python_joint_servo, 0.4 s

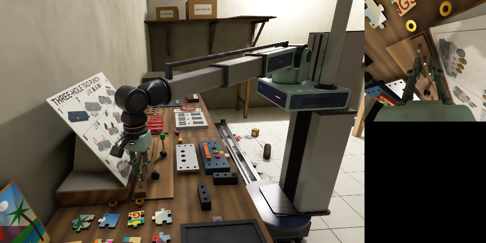R joints -37 87 211 219 0 -87 -33, 761 533 65, 0 0 -100, 94 -34 0, 20. Torso joints 687. Base. Camera 648 1079 443, -3 -93 -37, -100 5 -3
arm.servo_j([-0.643, 1.522, 0.211, 0.219, 0.000, -1.526, -0.579])
arm.gripper.move(0.020)
torso.move(0.687)
base.move(0.000, 0.000, 0.000)

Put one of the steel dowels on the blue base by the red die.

arm.servo_j([-0.643, 1.514, 0.211, 0.220, 0.000, -1.518, -0.579])
